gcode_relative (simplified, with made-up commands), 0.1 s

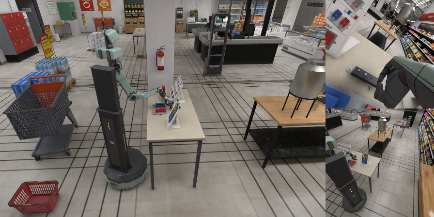R 492 -443 927, 0 0 -100, 31 -95 0, 0, tips 23 44 129, 25 65 131, 8 52 82, -13 49 73. Base. Camera -1429 -1126 2133, 79 32 -52, 37 -93 0

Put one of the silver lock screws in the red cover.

G91 G1 X-14.9 Y14.0 Z0.0 A-0.3 B-0.2 C0.7 S0.0
